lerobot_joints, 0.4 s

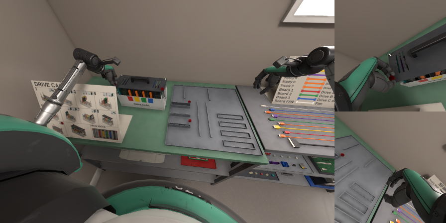R joints 51 38 -28 83 49 -79 3, 609 -274 236, 0 -1 -100, 96 27 0, 28, tips 15 25 124, 24 68 125, 7 68 125, -10 40 66, -21 39 60. L joints 19 51 0 96 35 -78 25, 515 476 182, -1 2 -100, -93 -38 0, 9, tips 15 -34 124, 24 -58 125, 6 -58 126, -10 -40 63, -21 -39 57. Torso joints 368. Base. Head 17 49. Camera 85 23 572, 61 19 -77, 28 -96 -1
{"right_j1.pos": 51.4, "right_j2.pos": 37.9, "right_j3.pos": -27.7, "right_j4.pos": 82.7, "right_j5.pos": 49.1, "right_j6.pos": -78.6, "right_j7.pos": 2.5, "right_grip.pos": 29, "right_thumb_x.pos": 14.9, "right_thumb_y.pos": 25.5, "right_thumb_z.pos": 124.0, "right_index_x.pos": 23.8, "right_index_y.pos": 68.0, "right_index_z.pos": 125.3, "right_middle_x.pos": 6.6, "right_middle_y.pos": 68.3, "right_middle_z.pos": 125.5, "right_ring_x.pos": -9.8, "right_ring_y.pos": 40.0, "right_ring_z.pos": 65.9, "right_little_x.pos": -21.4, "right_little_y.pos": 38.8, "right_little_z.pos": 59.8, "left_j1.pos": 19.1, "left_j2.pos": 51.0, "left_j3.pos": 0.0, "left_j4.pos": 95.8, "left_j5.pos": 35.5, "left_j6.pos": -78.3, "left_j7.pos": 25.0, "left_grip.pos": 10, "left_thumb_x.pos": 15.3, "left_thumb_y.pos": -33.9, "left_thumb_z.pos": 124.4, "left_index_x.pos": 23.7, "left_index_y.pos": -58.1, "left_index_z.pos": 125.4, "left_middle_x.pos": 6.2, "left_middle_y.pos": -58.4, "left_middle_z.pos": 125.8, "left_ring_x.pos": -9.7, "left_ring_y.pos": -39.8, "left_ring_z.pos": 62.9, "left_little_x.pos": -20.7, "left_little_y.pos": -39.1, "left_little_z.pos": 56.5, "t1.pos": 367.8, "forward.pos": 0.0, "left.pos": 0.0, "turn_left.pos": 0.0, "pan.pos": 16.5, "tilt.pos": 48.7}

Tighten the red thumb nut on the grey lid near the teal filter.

{"right_j1.pos": 51.5, "right_j2.pos": 37.8, "right_j3.pos": -27.7, "right_j4.pos": 82.5, "right_j5.pos": 49.1, "right_j6.pos": -78.6, "right_j7.pos": 2.5, "right_grip.pos": 29, "right_thumb_x.pos": 15.1, "right_thumb_y.pos": 25.0, "right_thumb_z.pos": 124.0, "right_index_x.pos": 23.8, "right_index_y.pos": 67.4, "right_index_z.pos": 125.2, "right_middle_x.pos": 6.6, "right_middle_y.pos": 68.1, "right_middle_z.pos": 125.5, "right_ring_x.pos": -9.9, "right_ring_y.pos": 40.0, "right_ring_z.pos": 65.7, "right_little_x.pos": -21.0, "right_little_y.pos": 39.3, "right_little_z.pos": 59.4, "left_j1.pos": 29.6, "left_j2.pos": 54.0, "left_j3.pos": -2.9, "left_j4.pos": 75.0, "left_j5.pos": 73.7, "left_j6.pos": -78.6, "left_j7.pos": -41.2, "left_grip.pos": 0, "left_thumb_x.pos": 15.1, "left_thumb_y.pos": -46.8, "left_thumb_z.pos": 120.4, "left_index_x.pos": 22.4, "left_index_y.pos": -51.8, "left_index_z.pos": 123.3, "left_middle_x.pos": 6.1, "left_middle_y.pos": -50.8, "left_middle_z.pos": 122.1, "left_ring_x.pos": -9.7, "left_ring_y.pos": -39.9, "left_ring_z.pos": 58.9, "left_little_x.pos": -20.7, "left_little_y.pos": -39.9, "left_little_z.pos": 52.8, "t1.pos": 367.7, "forward.pos": 0.0, "left.pos": 0.0, "turn_left.pos": 0.0, "pan.pos": 16.5, "tilt.pos": 48.5}
